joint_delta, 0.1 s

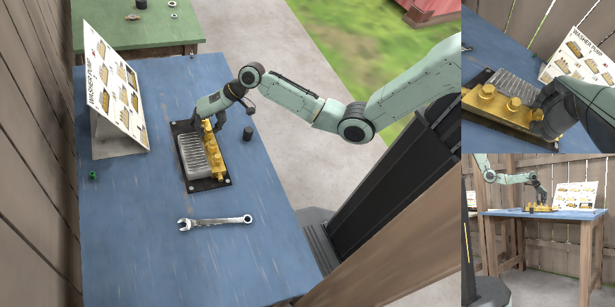R joints 46 14 83 22 -68 -38, 540 -344 929, 0 0 -100, 98 -18 0, 25, tips 18 33 148, 31 77 149, 8 77 149, -13 50 69. Torso joints 822. Base. Camera 788 372 1817, -26 -54 -80, -95 30 11

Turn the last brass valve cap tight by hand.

R469473536400545681485t503511497i499493498m500495499r500501499 B500500500
